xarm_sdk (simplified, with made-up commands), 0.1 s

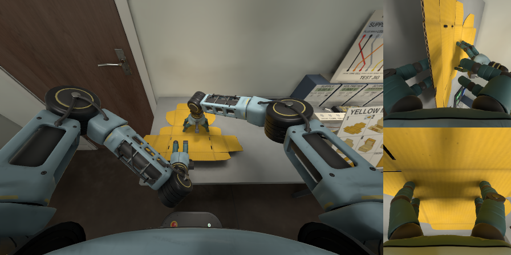R 570 -24 787, 17 0 -99, -1 100 0, 112, tips 19 -66 131, 19 67 131, -19 66 131, -19 -66 131. L 376 42 862, 78 0 -63, 63 0 78, 40, tips 19 28 113, 19 -29 113, -19 -29 113, -19 28 113. Base. Head 0 52. Camera 126 0 1354, 62 0 -79, 0 -100 0
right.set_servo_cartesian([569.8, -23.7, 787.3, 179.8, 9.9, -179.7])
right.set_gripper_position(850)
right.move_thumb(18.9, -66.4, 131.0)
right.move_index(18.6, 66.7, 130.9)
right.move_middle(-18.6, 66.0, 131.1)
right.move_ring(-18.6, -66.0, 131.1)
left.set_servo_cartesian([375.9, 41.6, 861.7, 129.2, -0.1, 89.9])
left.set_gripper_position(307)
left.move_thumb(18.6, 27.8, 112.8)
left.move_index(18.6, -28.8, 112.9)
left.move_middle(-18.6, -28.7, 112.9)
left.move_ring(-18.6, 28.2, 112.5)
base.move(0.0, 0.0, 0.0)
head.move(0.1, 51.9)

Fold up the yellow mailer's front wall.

right.set_servo_cartesian([568.6, -23.8, 777.3, 179.9, 10.1, -179.7])
right.set_gripper_position(779)
right.move_thumb(20.5, -56.4, 134.2)
right.move_index(18.6, 52.7, 135.2)
right.move_middle(-18.6, 65.7, 131.2)
right.move_ring(-18.6, -65.7, 131.2)
left.set_servo_cartesian([406.8, 41.7, 908.1, 129.9, -0.1, 89.9])
left.set_gripper_position(303)
left.move_thumb(18.6, 27.1, 112.4)
left.move_index(18.6, -28.4, 112.6)
left.move_middle(-18.6, -28.9, 112.1)
head.move(0.2, 51.9)
